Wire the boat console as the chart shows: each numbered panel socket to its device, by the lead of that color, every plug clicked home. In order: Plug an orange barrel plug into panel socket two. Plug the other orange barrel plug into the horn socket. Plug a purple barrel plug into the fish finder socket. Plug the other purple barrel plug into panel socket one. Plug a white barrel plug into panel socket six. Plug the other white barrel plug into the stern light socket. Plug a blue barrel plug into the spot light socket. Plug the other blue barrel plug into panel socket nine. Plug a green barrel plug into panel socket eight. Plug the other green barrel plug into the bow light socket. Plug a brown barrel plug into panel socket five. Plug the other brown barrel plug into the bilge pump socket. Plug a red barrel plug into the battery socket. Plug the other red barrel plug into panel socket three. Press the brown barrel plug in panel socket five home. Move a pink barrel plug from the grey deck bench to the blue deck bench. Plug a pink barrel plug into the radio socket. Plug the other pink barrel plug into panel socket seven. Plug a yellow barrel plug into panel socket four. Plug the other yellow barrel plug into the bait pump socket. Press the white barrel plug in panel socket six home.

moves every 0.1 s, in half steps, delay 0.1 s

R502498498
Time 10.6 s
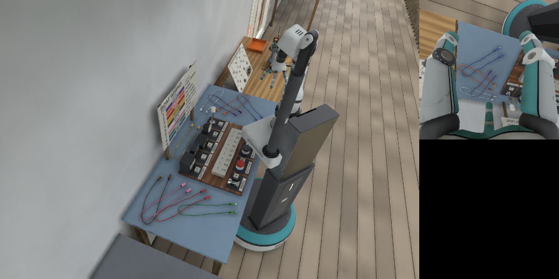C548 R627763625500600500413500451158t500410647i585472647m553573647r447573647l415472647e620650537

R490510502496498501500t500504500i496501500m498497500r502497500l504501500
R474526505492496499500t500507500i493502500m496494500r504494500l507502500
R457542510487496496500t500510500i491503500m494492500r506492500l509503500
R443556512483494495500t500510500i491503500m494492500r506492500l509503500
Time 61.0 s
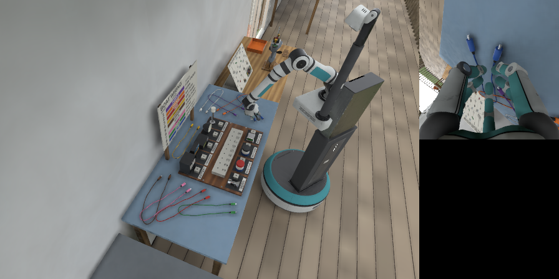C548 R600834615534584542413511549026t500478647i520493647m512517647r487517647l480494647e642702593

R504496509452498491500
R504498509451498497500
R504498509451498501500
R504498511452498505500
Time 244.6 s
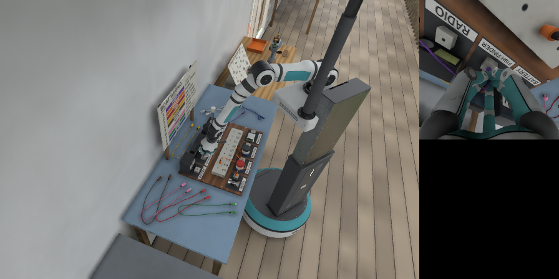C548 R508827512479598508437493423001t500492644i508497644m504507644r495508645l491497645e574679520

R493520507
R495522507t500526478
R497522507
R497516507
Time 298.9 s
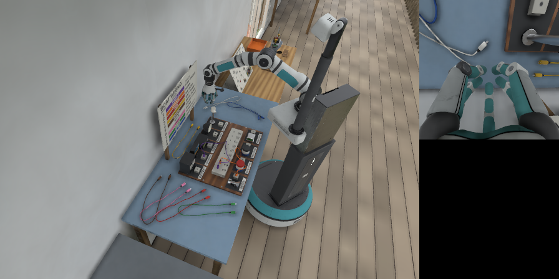C548 R516817628504600494404502473027t500479646i521493647m512518647r488517646l479493647e596705596

R513498526480538512500
R516498532476546515500
R515498528476546513500
R513498524476544513500
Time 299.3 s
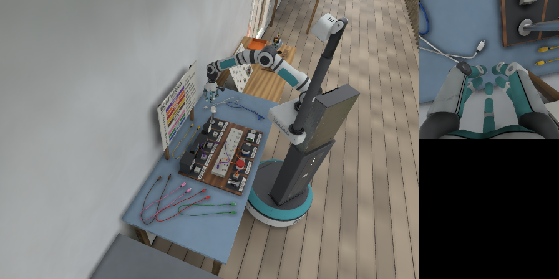C548 R518817633493598481400492500027t500479646i521493647m512518647r487517646l479493647e600704603

R512498522476544513500
R512498522476546511500
R512500522474546511500
R512502522476544511500
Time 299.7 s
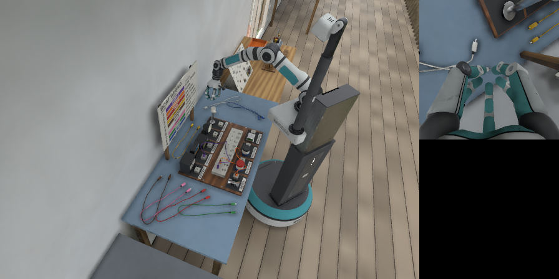C548 R519817638476592468408488536027t500479646i521493647m512518647r487517646l479493647e605703610

R514506520475544509500
R513508518475544507500
R511510516475544507500
R511514514475546507500
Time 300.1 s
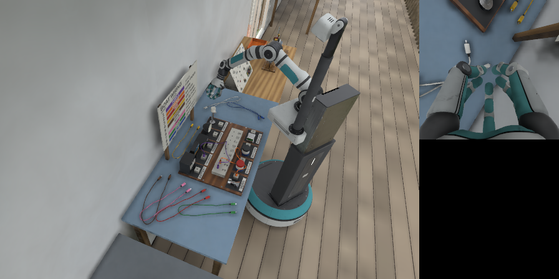C548 R520818642461584463423492564027t500479646i521493647m512518647r487517646l479493647e608703614

R510518512474546505500
R508522511474544503500
R508524509472544503500
R507528507472544503500
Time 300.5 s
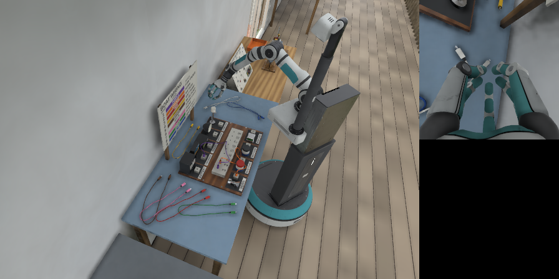C548 R521822645445575464450505586027t500479646i521493647m512518647r487517646l479493647e610704618

R507534503476540500500
R504540501484524499500
R502540502494510499500
R504526501
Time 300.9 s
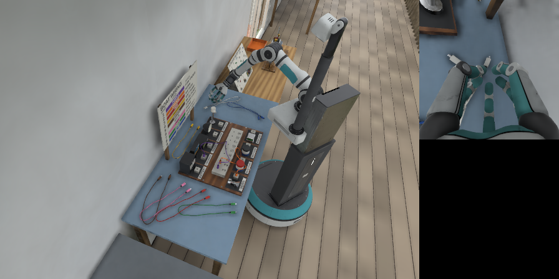C548 R522831646436569467476522594027t500479646i521493647m512518647r487517646l479493647e610711621

R504506499
hold
hold
R484502489500490500500t500498500i501499500m501501500r499502501l499500500
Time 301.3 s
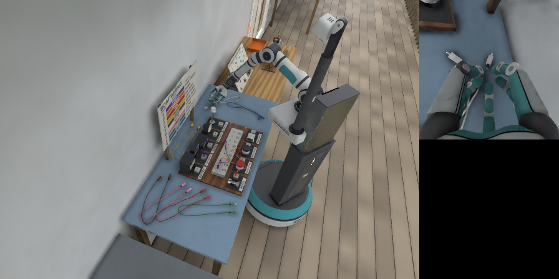C548 R522834646435569468476522595027t500479646i521493647m512518647r487517646l479493647e609711621

R465506478500480498500i502499500l498500500
R467508477r499502500
R476506482500496500500i501500500
R483506487
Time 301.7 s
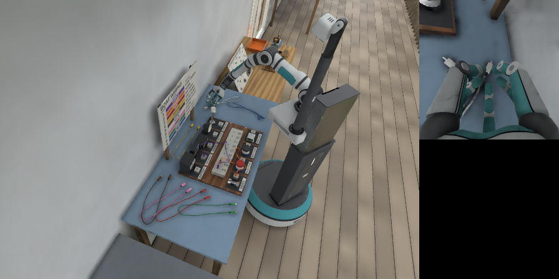C548 R516835642440570462468523592030t500477647i522493647m513518647r487519647l478493647e605717620

R483508487500500502500
R488512490
R495516495t500502500i498501500m499498500r501499500l503500500
R500512498t500505500i495502500m497495500r503496500l506501500
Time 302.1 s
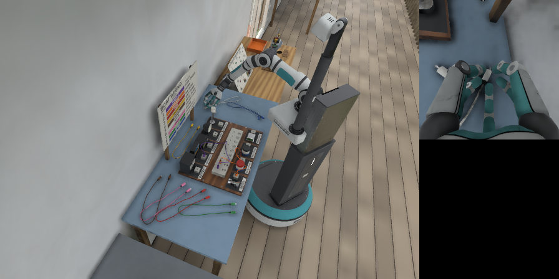C548 R513838640439570462468522592030t500477646i522493647m513519647r486519646l478493647e604719619

R500506500t500508500i492503500m495492500r505493500l509503500
R502502500t500510500i492502499m496495499r506492500l506502499
Rt500505500i494502499m496495499r503496500l506502499
R504498499t500504500i495501500r503495500l505502500
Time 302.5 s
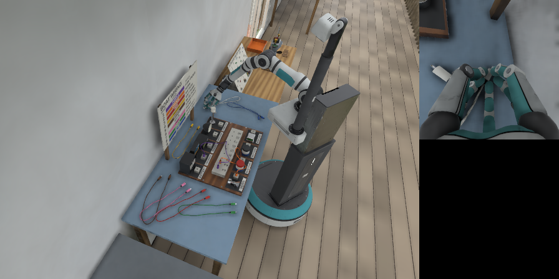C548 R512840640439569462468522592016t500485647i516495647m509512647r490514647l484495647e603721620

R506498501t500503498i495501498m496495498r503495497l506503497
Rt500506496i491503495m494492495r505491494l510504494
Rt500506497m494492495r505491494l510504494
R504498499t500502500i497501499m498497499r502495498l505503498
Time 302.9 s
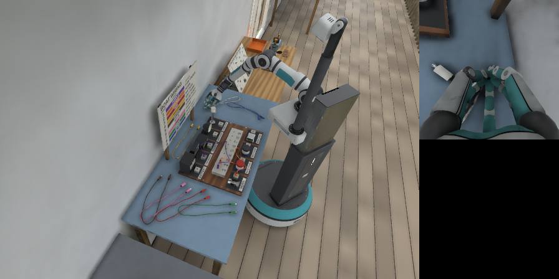C548 R513840640439569462468522592007t500489645i511496646m506509646r494511646l489495646e603721620

Rt500502500i497501499m498497499
Rt500502499
Rt500500501i499500500m500501500r500498500l501501500
hold
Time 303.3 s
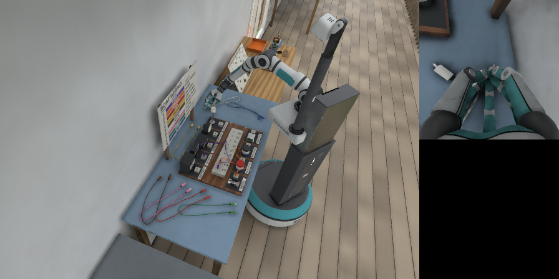C548 R513840640439569462468522592007t500489646i511496646m506508646r493511647l489495647e603721620

hold
Rt500501499i499501500
Rr501497499l502502499
Rt500499500i500500499m500501500r500498499l501502499
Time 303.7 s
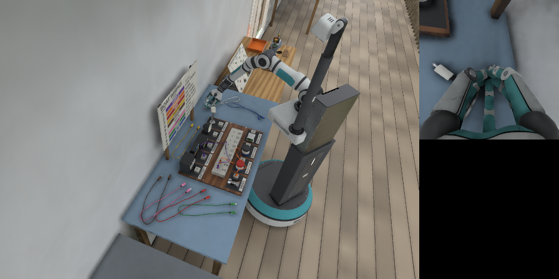C548 R513840640439569462468522592008t500488647i512496647m507510647r493511647l488495648e603721620

R502496500t500496500i503499500m502503500r498501499l497501499
Rt500492499i506498499m504506500r495505498l493499498
R502496500t500491500i508497500m505507500r493507499l490498498
R504494499t500494500i506498500r495506500
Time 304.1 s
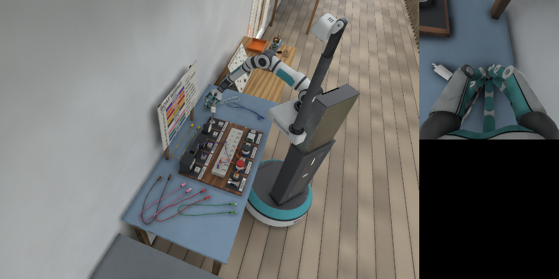C548 R513840640439569462468522592017t500483646i515495646m510513646r490513646l485495646e603721620

Rr498503501l496499501
R504492501
R507488503
R513484506
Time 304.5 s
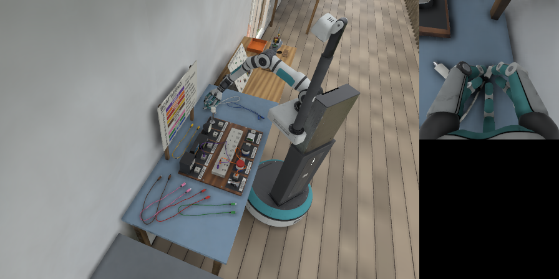C548 R513839641439569462468522592027t500478647i520494647m513517647r487517646l479494646e604720620

R523480514
R535476522
R535478524
R528482519
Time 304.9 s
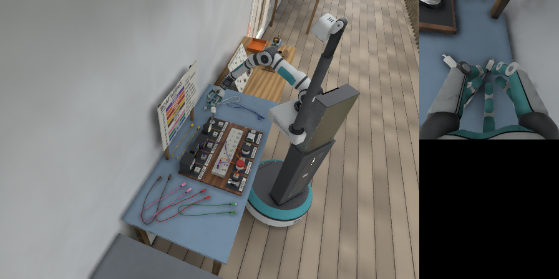C548 R519834645439569462468522592027t500478647i520494647m513518647r487517647l479494646e608715622

R516490509
R507494503
hold
hold
R483502487500508500500t500498500i502499500m501501500r499501500l499499500
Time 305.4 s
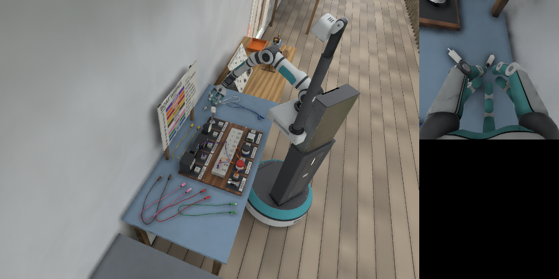C548 R521834646439569462468522592027t500478647i520494647m513518647r487517647l479494646e609714622

R467508474500514500500r499502500
R468510471m501501500
R478510480
R481510483
